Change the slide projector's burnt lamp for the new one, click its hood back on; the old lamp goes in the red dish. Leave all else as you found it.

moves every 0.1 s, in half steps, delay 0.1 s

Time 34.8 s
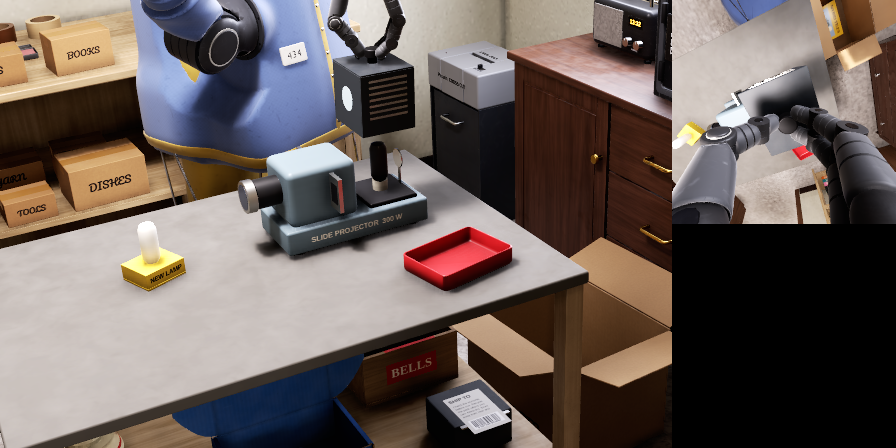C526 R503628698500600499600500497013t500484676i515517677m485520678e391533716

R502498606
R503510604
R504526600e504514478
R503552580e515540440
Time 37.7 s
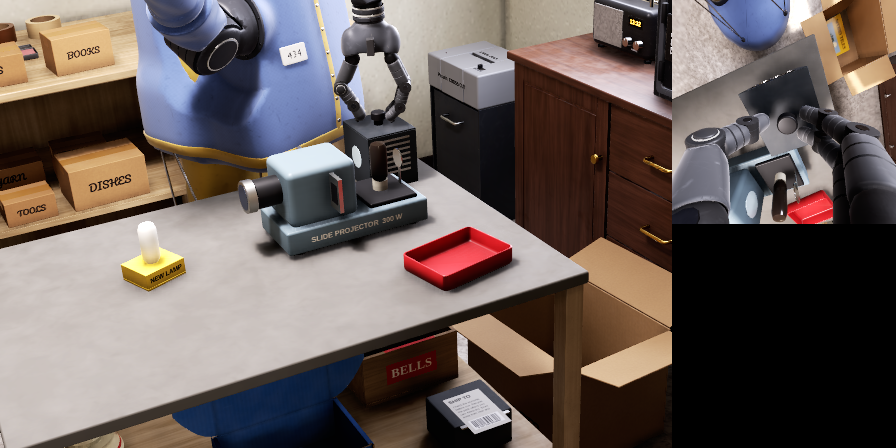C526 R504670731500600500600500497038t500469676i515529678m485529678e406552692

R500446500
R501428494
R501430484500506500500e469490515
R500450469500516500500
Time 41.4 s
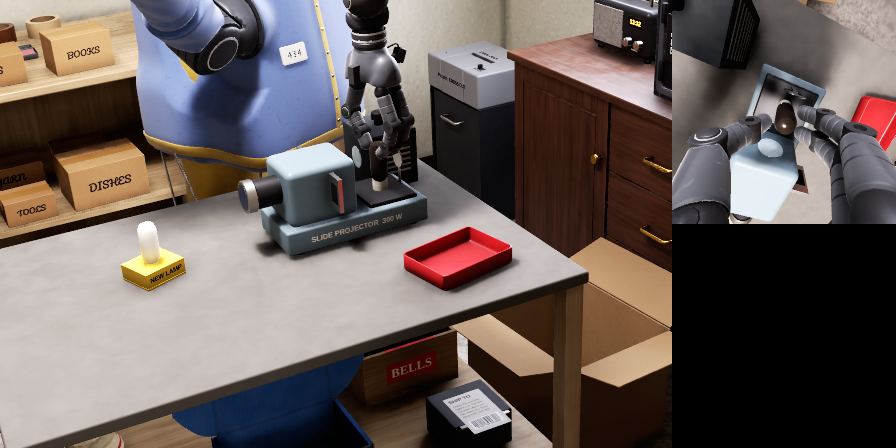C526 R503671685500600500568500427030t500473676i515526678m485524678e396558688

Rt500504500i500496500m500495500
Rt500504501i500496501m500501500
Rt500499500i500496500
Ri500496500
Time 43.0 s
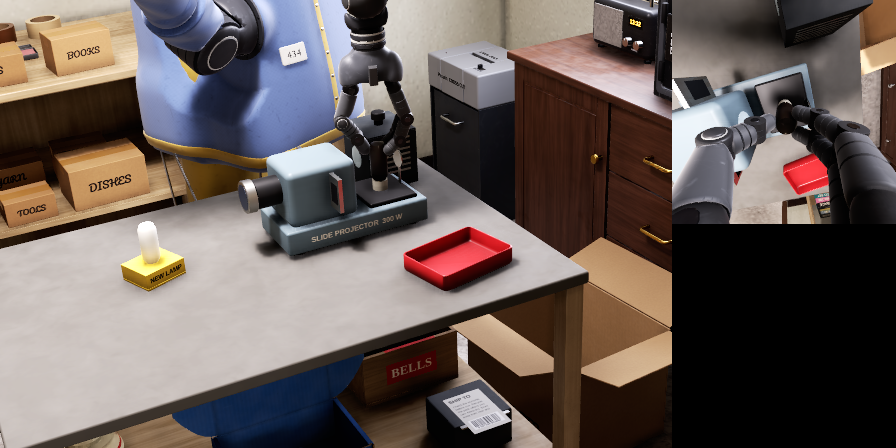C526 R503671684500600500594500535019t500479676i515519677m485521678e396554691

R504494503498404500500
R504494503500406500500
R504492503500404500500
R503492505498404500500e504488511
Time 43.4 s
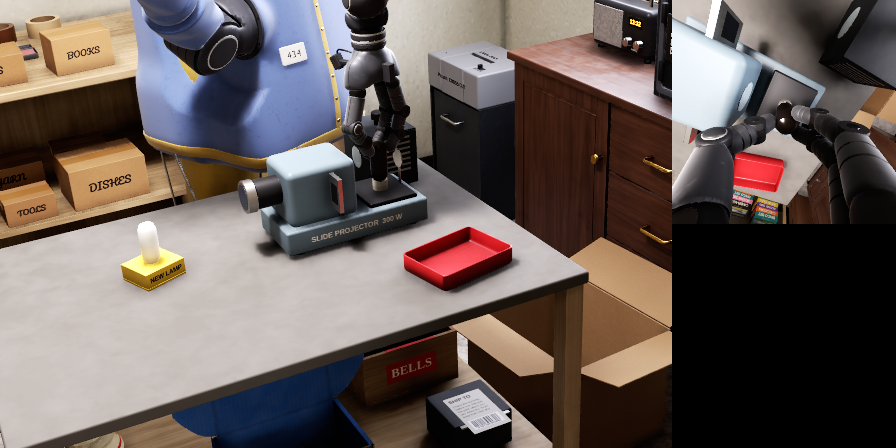C526 R503671684500600501554500584019t500479676i515519677m485521678e397550694

R503492505498404500500e504490509
R505492505500404500500
R505492507500404500500
R503492507498404500500
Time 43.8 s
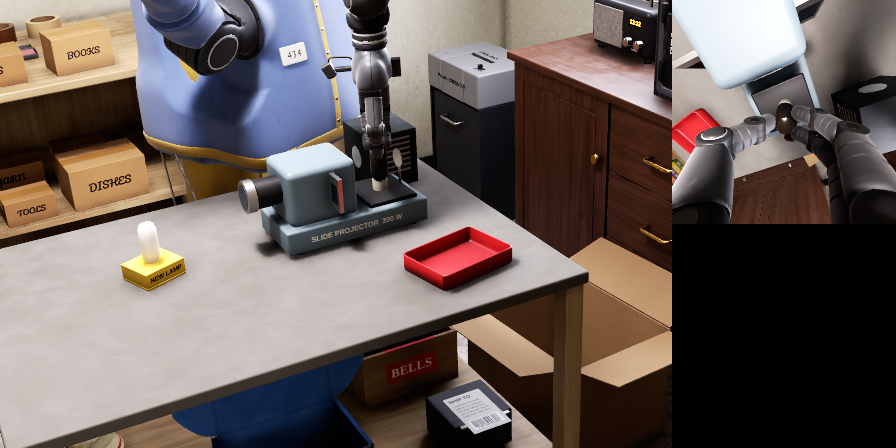C526 R503671683499600500486500599019t500478676i515519677m485521678e399547698

R503492507500404500500
R502492509500404500500
R502492509500404500500e504488511
R502492509500404500500
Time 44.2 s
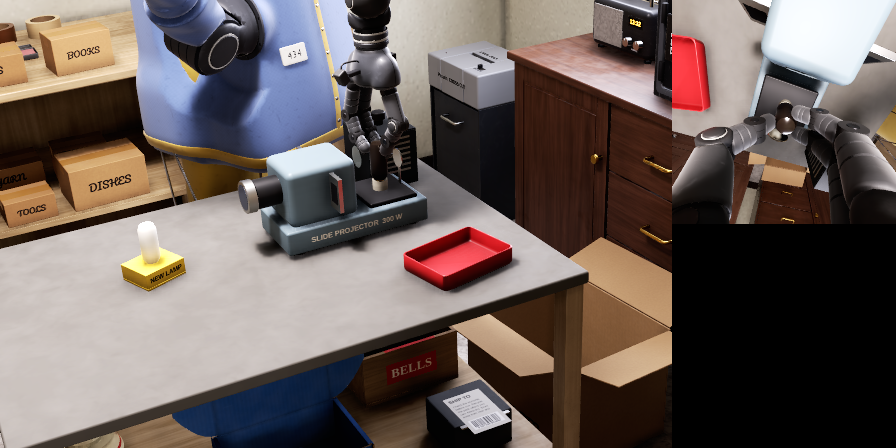C526 R504671684499600500418499557019t500478676i515519677m485521678e401543701

R500492508500404500500
R500492508500404500500
R500492508500404500500
R499492508500404500500
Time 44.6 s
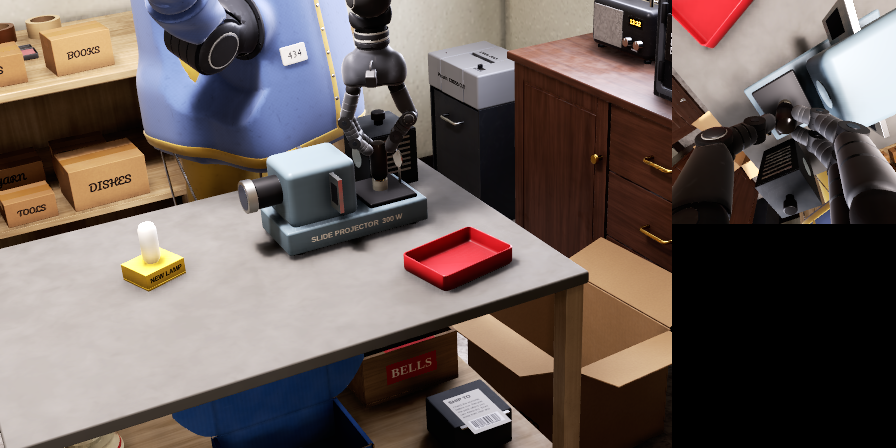C526 R504671684499600500401499488019t500478676i515519677m485521678e403539706

R499492508498404500500e503488515
R497492507500406500500e500492510
R497492507500406500500e499496506
R497492507500416500500e490516480
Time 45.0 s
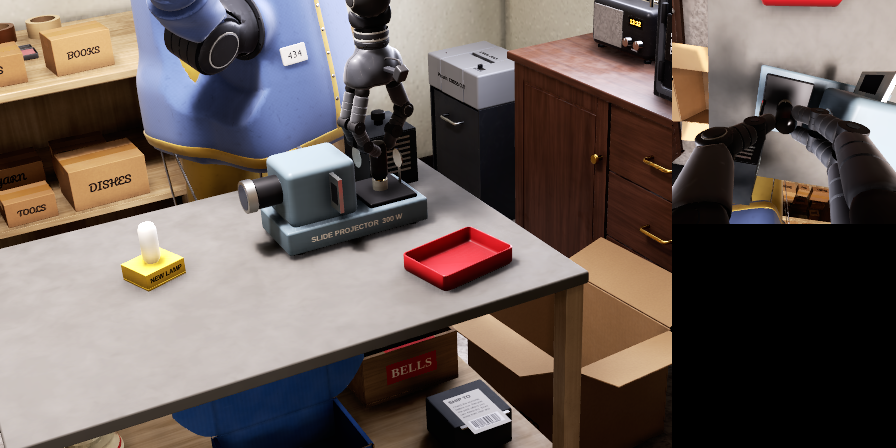C526 R504671684500600500427500432019t500479676i515519677m485521678e404536709

R497492506500428500500e478542453
R497492504500456500500e483538460
R497492504500484500500e493516482
Re501504494
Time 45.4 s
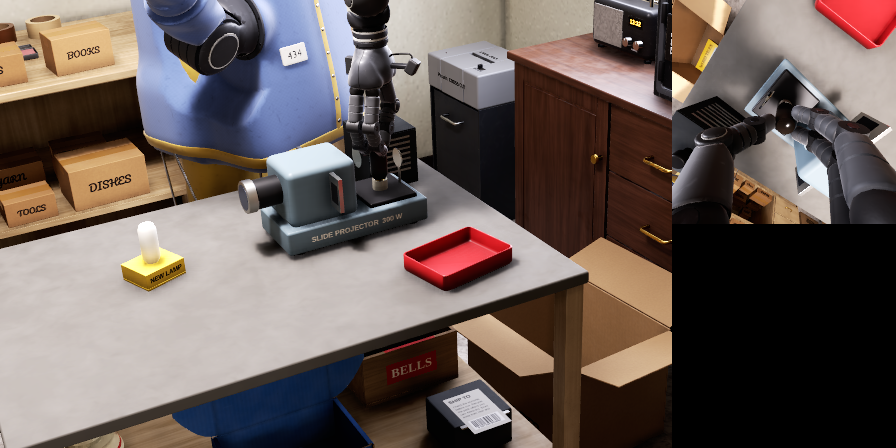C526 R504670685500600500455500411019t500478676i515519677m485521678e400542703

hold
Rt500520491i500486495m500485494
Rt500509497i500494498m500493498
Rt500499500i500501500m500501500
Rt500498500i500502500m500502500
Rt500497500i500503500m500503500
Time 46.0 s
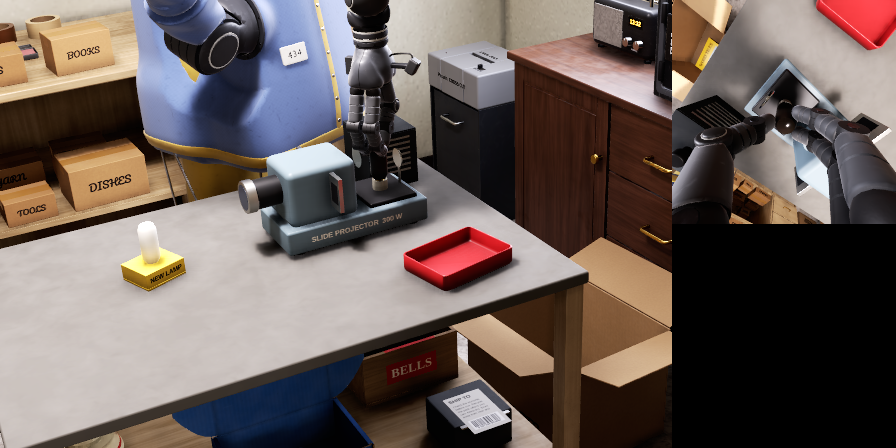C526 R504670685500600500455500411022t500477677i515520678m485522678e400542703

Rt500497500i500504500m500504500
Rt500497500
Ri500503500
Ri500502500
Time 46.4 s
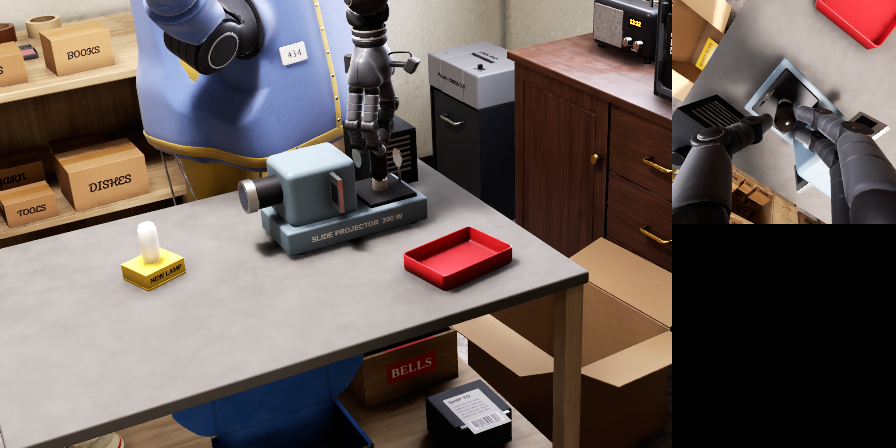C526 R504670685500600500455500411031t500473677i515525678m485526678e400542703

Rt500499500i500502500
Ri500502500
R500490502498510500500e493516484
R500482502498524500500e485532469
R500486502500542500500e483554450
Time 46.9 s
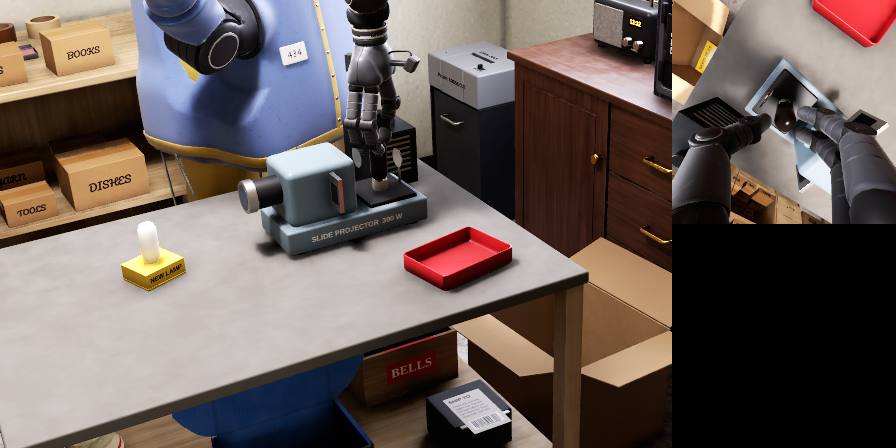C526 R504668685500600499447500415032t500472677i515527678m485527678e398545700

R500494502502558500500
R500498502502574500500
R501494504500588500500
R501496504500594500500
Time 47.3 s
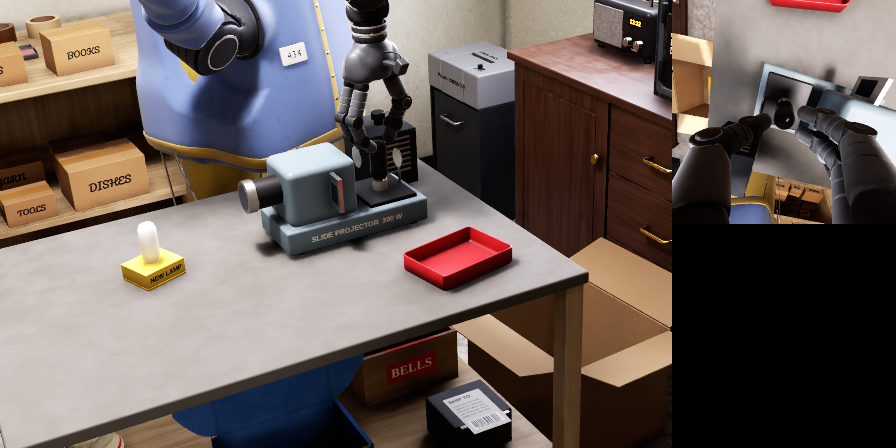C526 R504668685500600500411500455032t500472677i515527678m485527678e397550695

R502498500500594500500
R500498500500596500500
R500498502500596500500e497522481
R500496502500596500500
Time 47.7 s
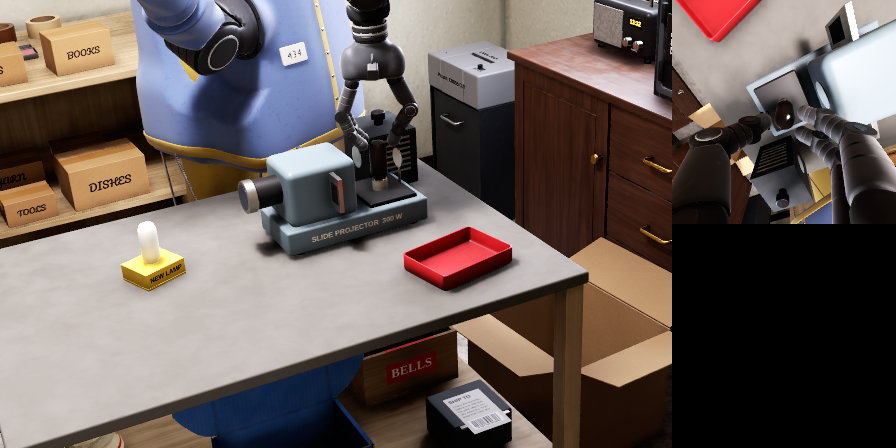C526 R504668684500600500403500526033t500472677i515527678m485527678e397553692

R500496500500596500500
R500498502500596500500e497520483
R499498504500594500500
R498498502500594500500
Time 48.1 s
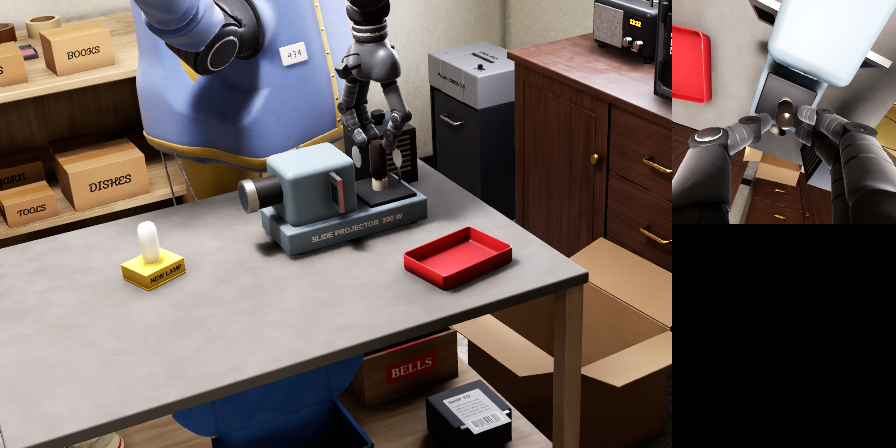C526 R504668684500600500445500584033t500472677i515527678m485527678e396557689

R499496504500596500500e495520485
R499496504500594500500
R498498502502594500500
R500496502500596498500e495520485
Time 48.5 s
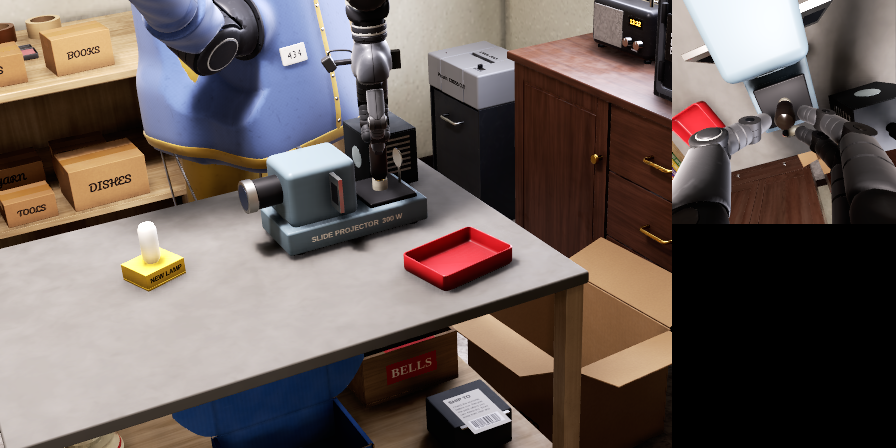C526 R503668684500600500524500597033t500472677i515527678m485527678e396559687

R499496504500596500500
R497498504500594500500
R499498504500594500500e496518487
R499498504500596500500
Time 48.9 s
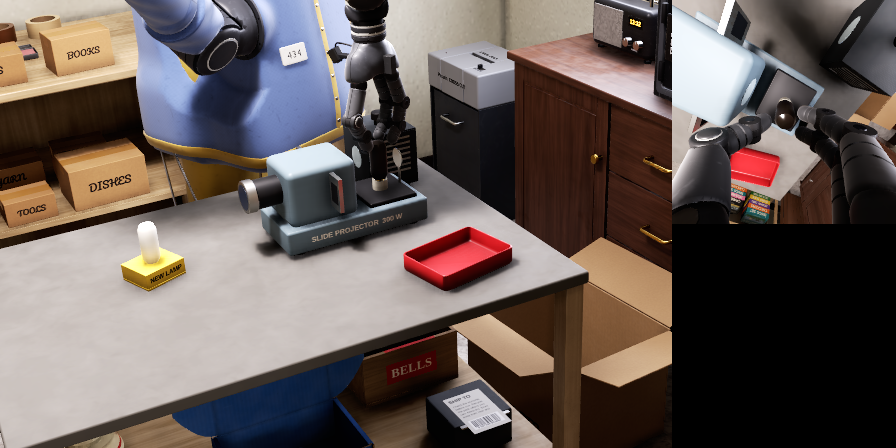C526 R503668684500600500582500557033t500472677i515527678m485527678e395562685

R499498504502596500500
R499496504500594498500
R499496504500584498500e495496503
R499498504500572500500e499478516
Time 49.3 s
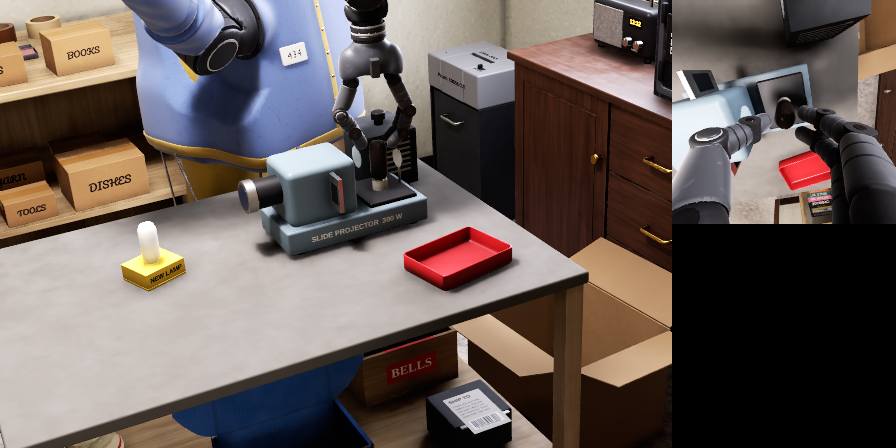C526 R503668684500600500600500499033t500472677i515527678m485527678e394563685

R501506504500554500500
R501516504500538500500
R500514502500522500500
hold
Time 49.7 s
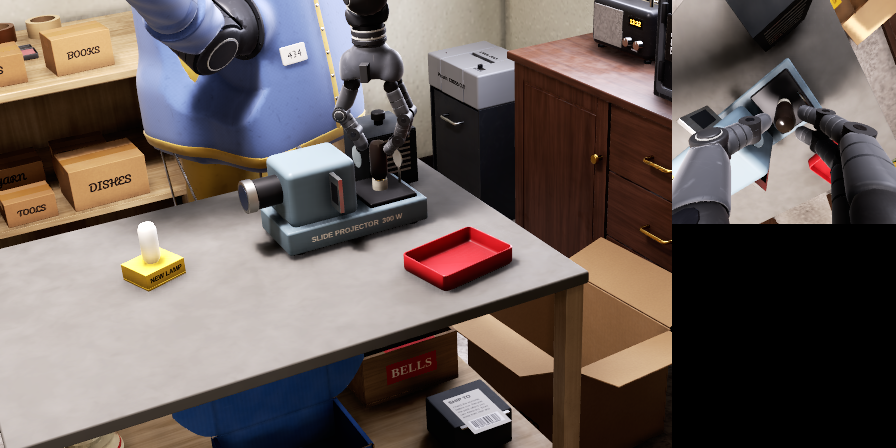C526 R503671684500600500595500469033t500472677i515527678m485527678e396562686

R499498504
hold
Rt500503500i500498500m500497500
Rt500505500i500496500m500495500
Rt500505500m500495500
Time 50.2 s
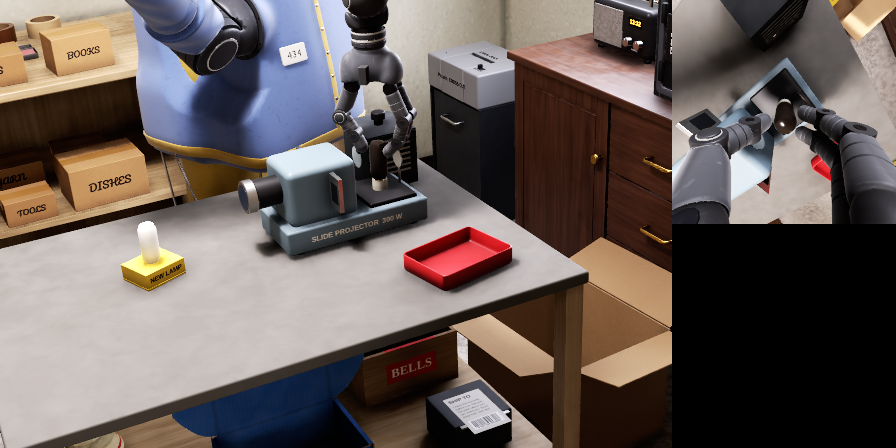C526 R503671684500600500595500469030t500473677i515526678m485525678e395562685

Rt500505500i500496500m500495500
Rt500500499i500496500m500495500
Ri500496501m500499500
Rt500500499i500495500
Rt500508498i500496499m500494498
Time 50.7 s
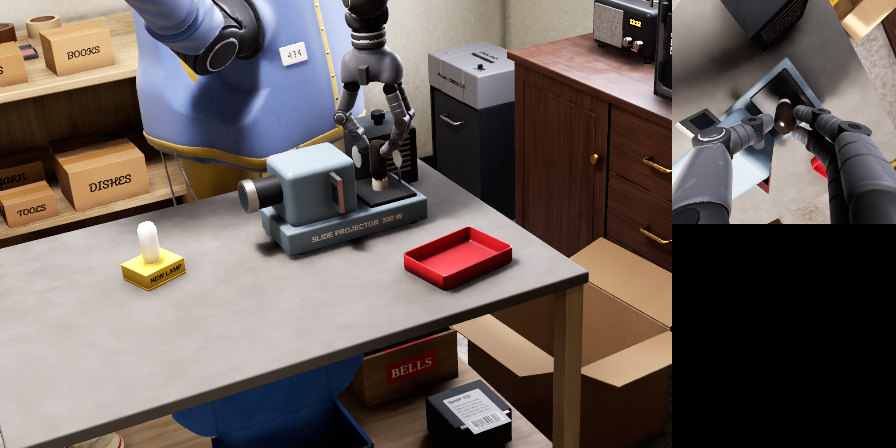C526 R503671684500600500595500469020t500477676i515520678m485520678e395562685

Rt500517495i500491496m500487496
Rt500519493i500489495m500486495
Ri500488495m500486495
R500496502500478500500t500517494
R500494502500448500500
R502494502500424500500t500518493i500487495m500485494e503474519
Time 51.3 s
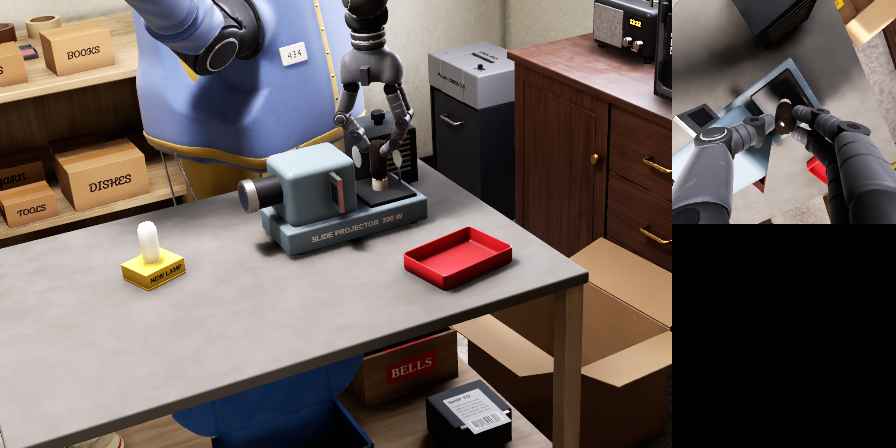C526 R503671684500600500599500487020t500478676i515520678m485520678e395561686

R502494502498410500500t500520492i500485494m500483494
R502494502498404500500t500522491i500484494m500481493
R502494502500404500500t500524490i500483493
R502494502500404500500
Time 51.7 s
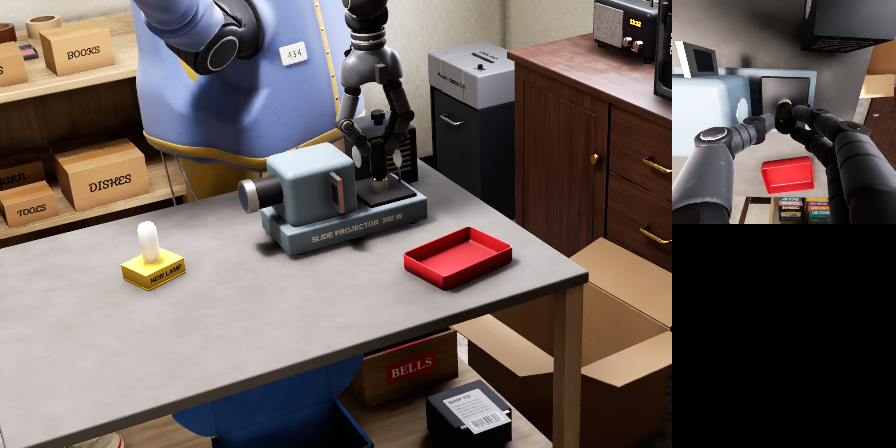C526 R503671684500600501579500562019t500478676i515520678m485519678e396555691

R502492502498404500500e500492508
R502492502498404500500e501494506
R502494502500404500500e504490509
R501492504500404500500
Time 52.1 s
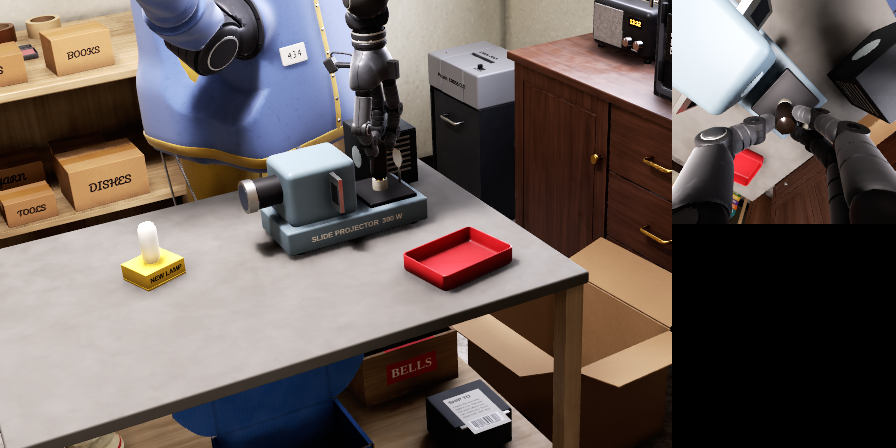C526 R503671684500600501517499599019t500478676i515520678m485520678e397552693

R501492504498404500500
R501492504498404500500e506486511
R501492504498404500500e506488509
R501492504498404500500e506488511
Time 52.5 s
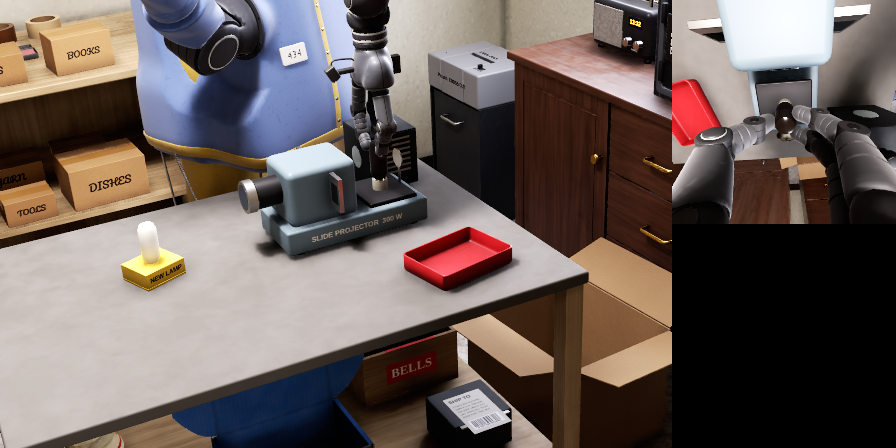C526 R504671684500600500454500589019t500478676i515520678m485520678e398548697

R501492504498404500500e506486513
R499492504500404500500e505486515
R499492506500406500500e507484516
R499492506498404500500e507484516
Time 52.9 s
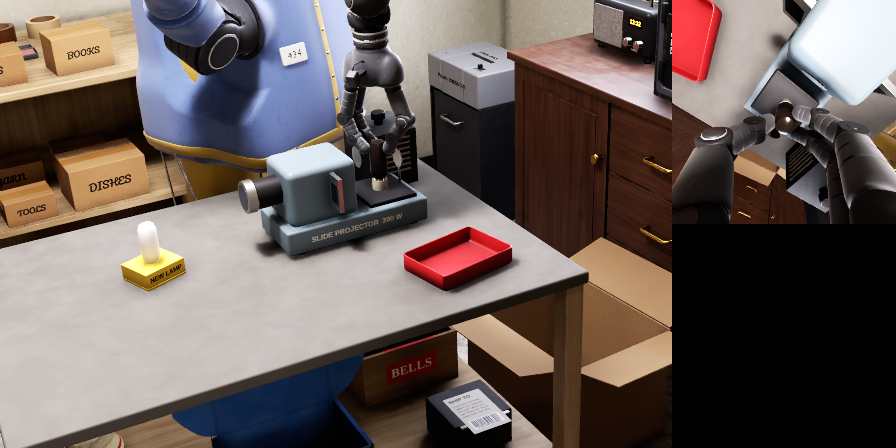C526 R504670684500600501404500527019t500478676i515520678m485519678e400544700

R499492504498402500500e505484515
R499492504498404500500e505486515
R499492504498404500500e507484518
R499492504498404500500e507484518
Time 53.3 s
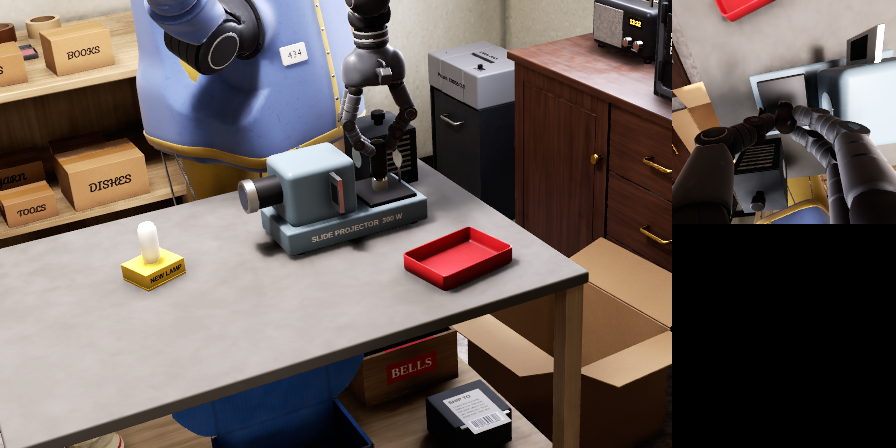C526 R504670684500600500411500455019t500478676i515520678m485520678e402540705

R499492504500404500500e505488515
R497492504500414500500e494510489
R497492504498428500500e479538459
R498492502498454500500e483536462
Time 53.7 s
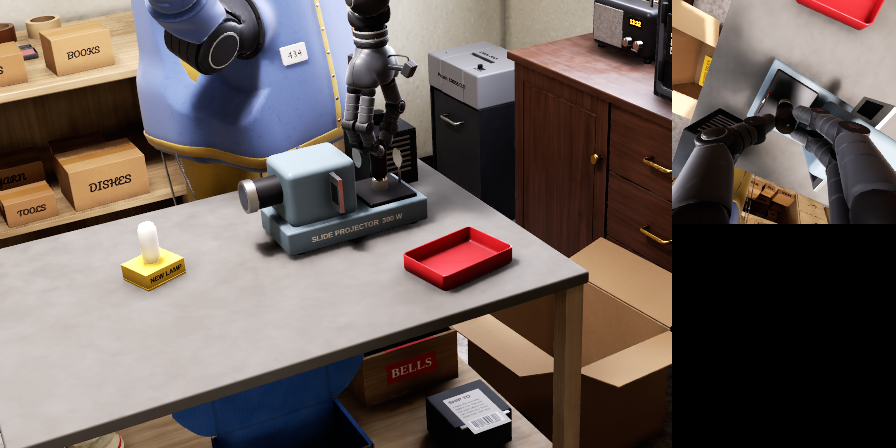C526 R504670685500600500448500415019t500478676i515520678m485520678e400542703

R500492502500482500500e493518482
hold
hold
Rt500514494i500489496m500488496
Rt500502499i500498499m500498499
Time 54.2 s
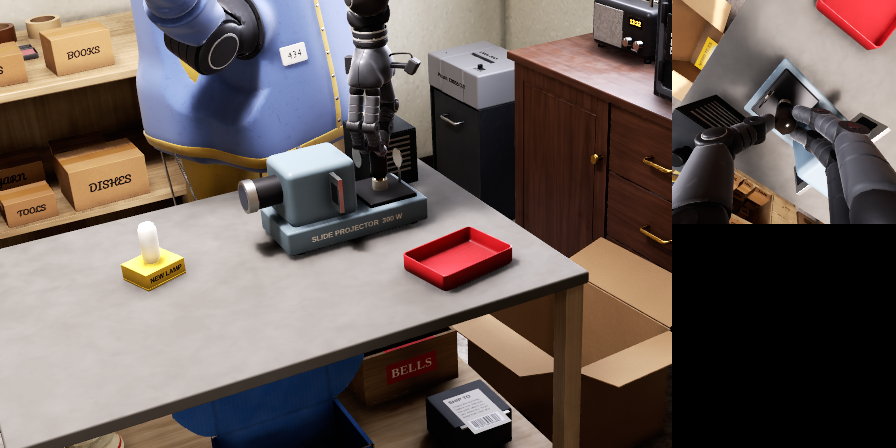C526 R504670685500600500455500411020t500478677i515520678m485520678e400544701

Rt500499500i500501500m500501500
Rt500498500i500503500m500503500
Rt500497500i500504500m500504500
Rt500496500i500505500m500506500
Rt500496500
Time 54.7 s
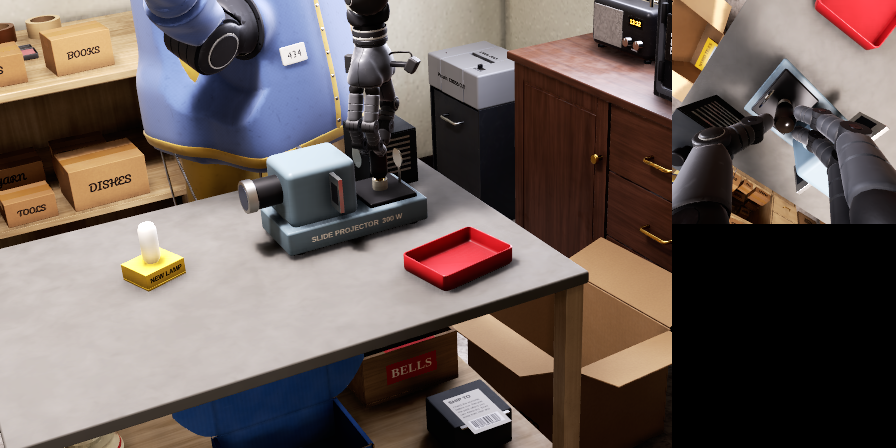C526 R504670685500600500455500411028t500473677i515524678m485524678e400543701

Rt500498500i500503500
hold
hold
R499494504500504500500e496510489
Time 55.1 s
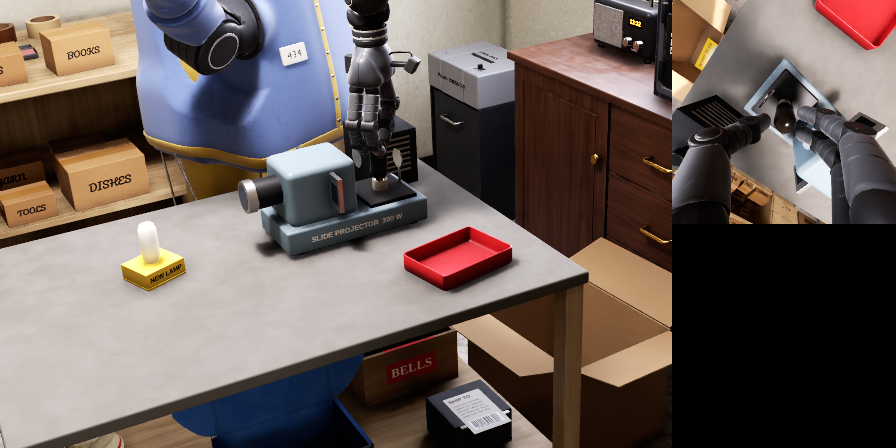C526 R504670685500600500455500411033t500471677i515527678m485527679e400543701

R500486502500518500500e493518482
R500484502500534500500e493516484
R502490502500550500500e498514487
R502494502500566500500e499514486
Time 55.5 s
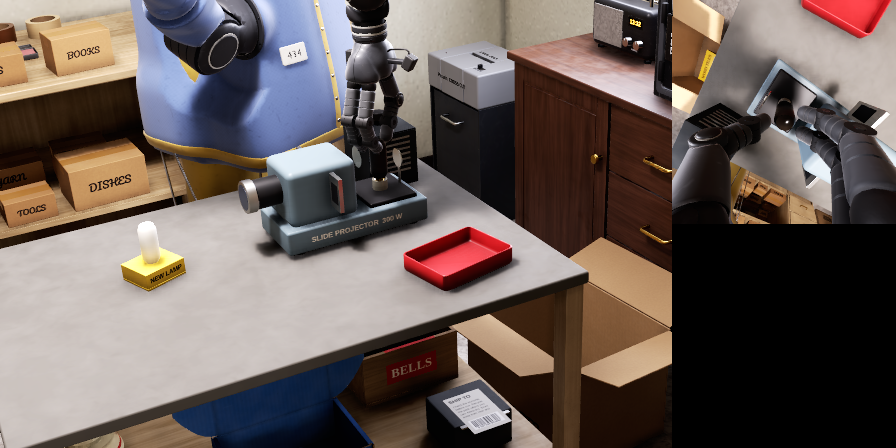C526 R504668684500600500430500429034t500471677i515527678m485527679e398546699

R502496502500580500500
R502498502500590500500
R500498502500594500500e496524479
R500496500500596500500
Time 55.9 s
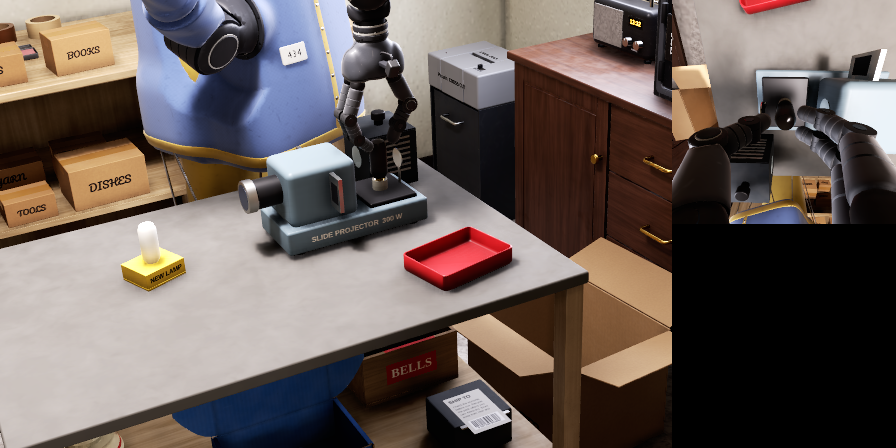C526 R504668684500600500402500480034t500471677i515527678m485527679e398549696

R500498500500596500500
R502498502500594500500
R499496504500594500500e493522480
R498496502500596500500
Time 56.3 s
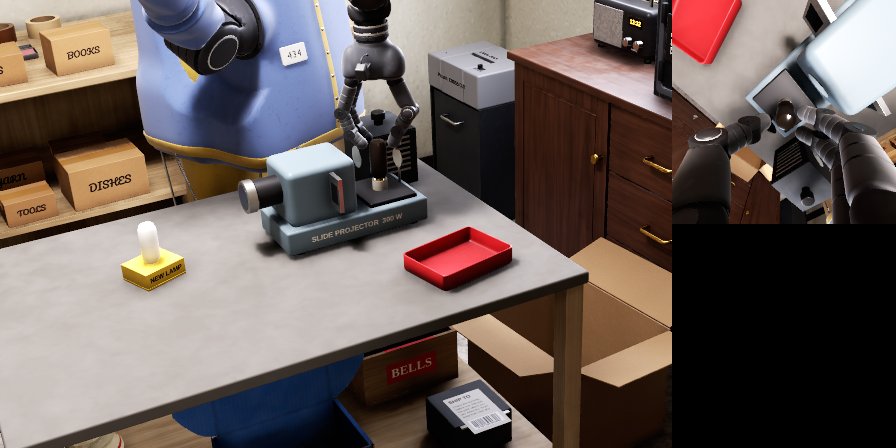C526 R504668684500600500419500559034t500471677i515527678m485527679e397553693

R500498502500594500500
R500498502500596500500
R500498502500596500500e493524480
R497496504500594498500
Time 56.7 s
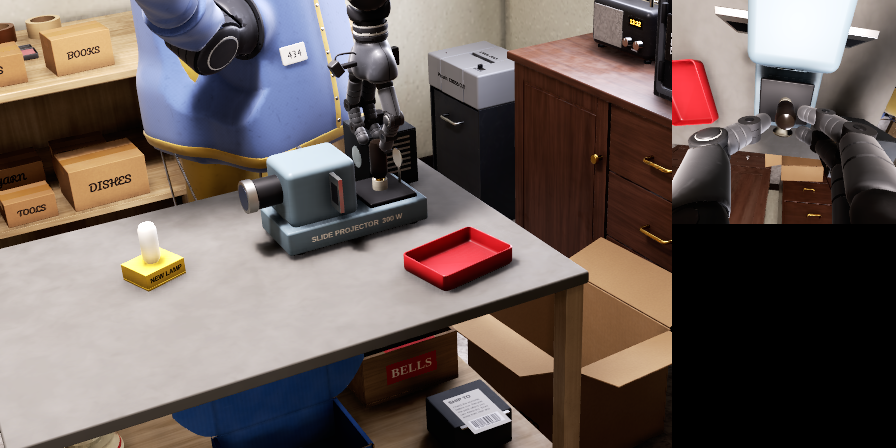C526 R504668684500600500479500598034t500471677i515527678m485527679e396556690

R497498504500594500500
R499496504502596500500
R501496504502596500500e497520483
R497498504500594500500
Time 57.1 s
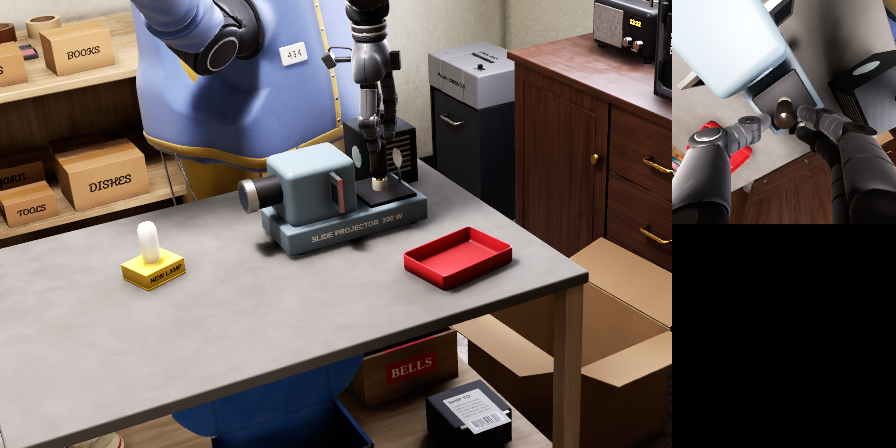C526 R503668684500600501549500587034t500471677i515527678m485527679e396559687

R498498502500594500500
R499496504500596500500e496520487
R499496504500596500500
R499498504500596500500
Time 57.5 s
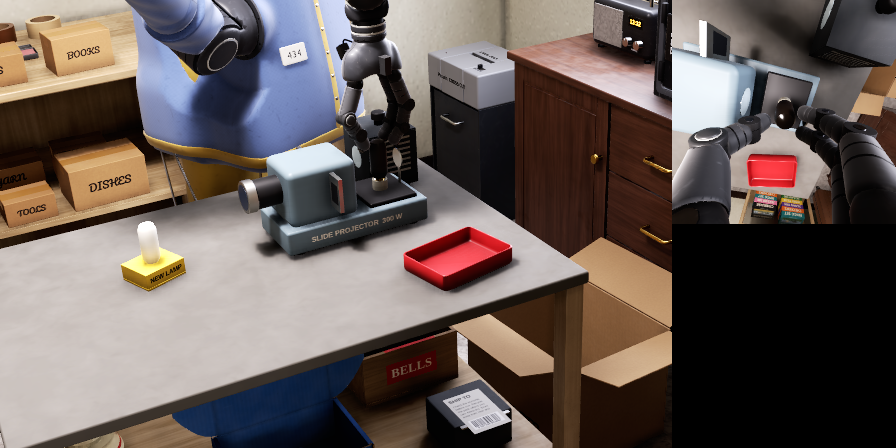C526 R503668684500600500595500532034t500471677i515527678m485527679e395562686

R499498504500590500500
R501498504500578500500e499478516
R501500504500562498500e500474520
R501508506500546500500
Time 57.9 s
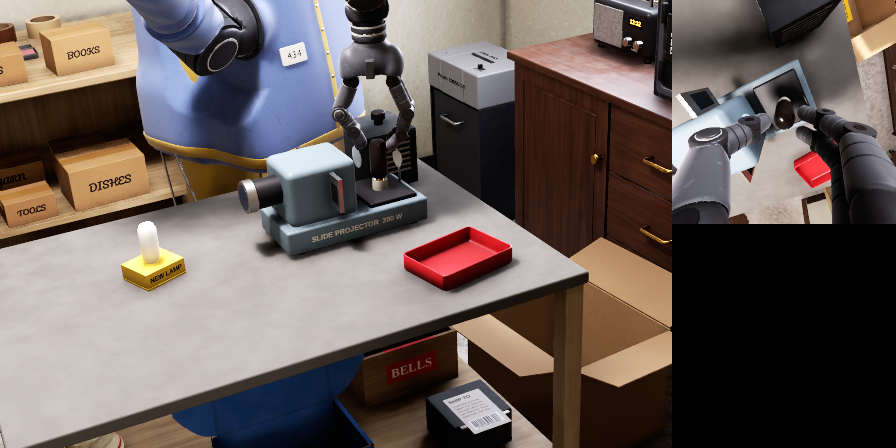C526 R503668684500600500598500482034t500471677i515527678m485527679e395558688

R498518502500530500500
R498512500500514500500
R500500502
hold
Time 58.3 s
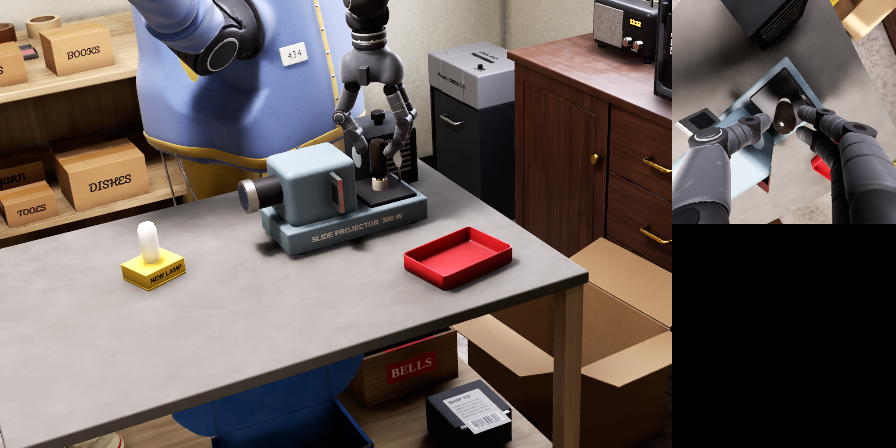C526 R503671684500600500595500468034t500471677i515527678m485527679e396560687

hold
Rt500506500i500495500m500494500
hold
Rt500506500m500494500
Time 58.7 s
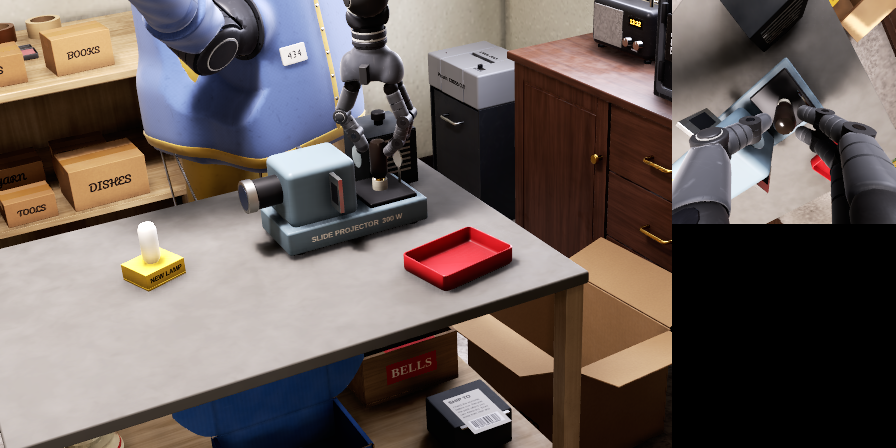C526 R503671684500600500595500469026t500475677i515523678m485523679e396560687

Rt500500499i500495500m500494499
Ri500495500m500494499
Ri500495500m500498499
Rt500510497i500496498m500495498
Rt500519494i500491496m500489496
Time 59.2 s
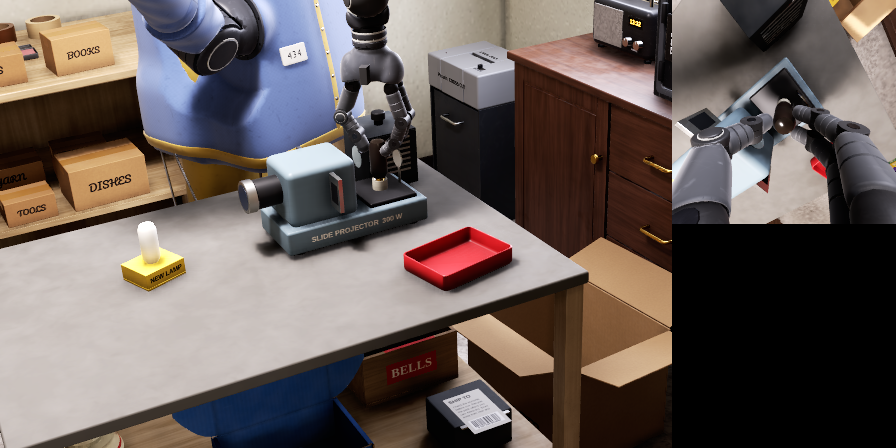C526 R503671684500600500595500469022t500475676i515520678m485520678e396560687

Rt500523492i500488495m500486495
Rt500518494i500489496m500487496
R502496502500490500500t500518493i500487495m500486495
R502494502500464500500t500520492i500486494m500484494
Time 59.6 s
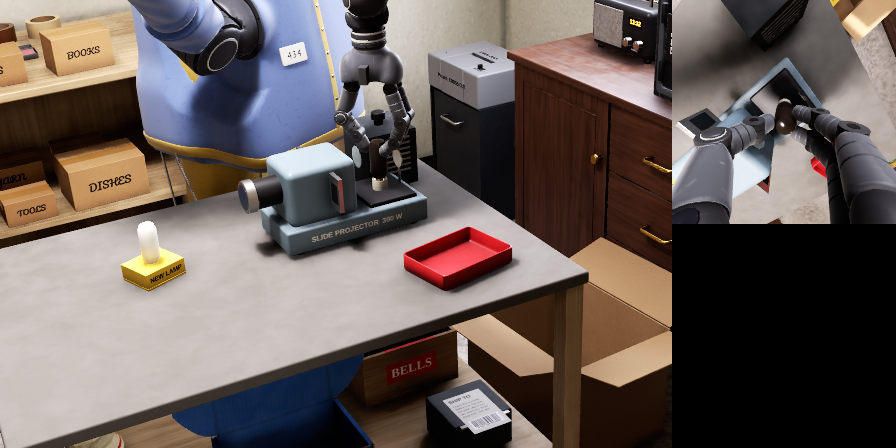C526 R503671684500600500596500471020t500477676i515520678m485519678e396559687

R502494502500436500500t500523490i500484493m500483493e500484512
R502494502498416500500t500524490i500483493m500482493
R502494502498406500500
R502494502500404500500
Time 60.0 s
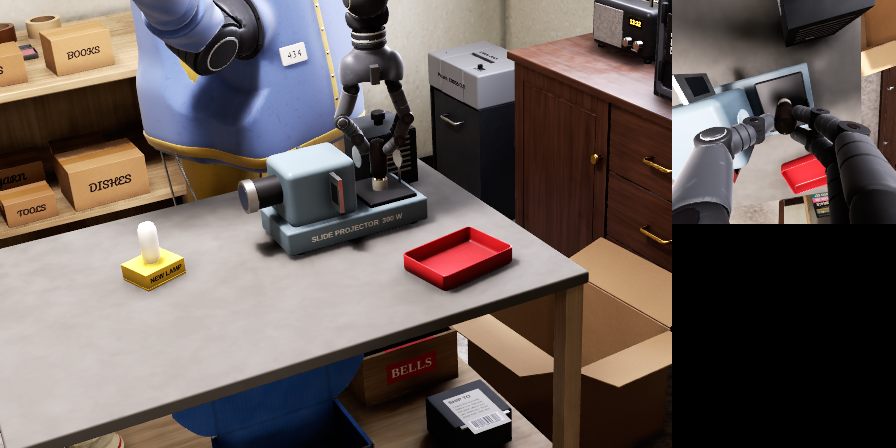C526 R503671684500600500596500529020t500477676i515519677m485519678e396555690

R502494502500404500500
R502492502500404500500
R502492502498404500500
R502492502498404500500e502490509
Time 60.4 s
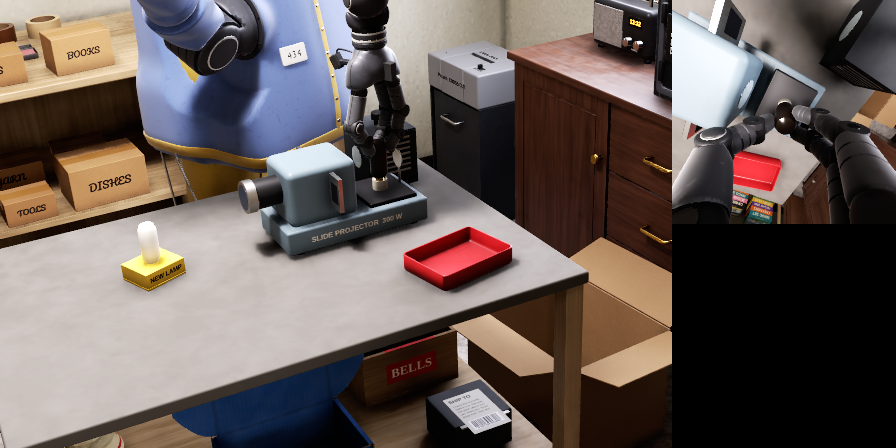C526 R503671684500600500552500586019t500478676i515520677m485519678e397551694

R502492502500402500500
R502492502500404500500
R502492502498406500500
R501492504498404500500
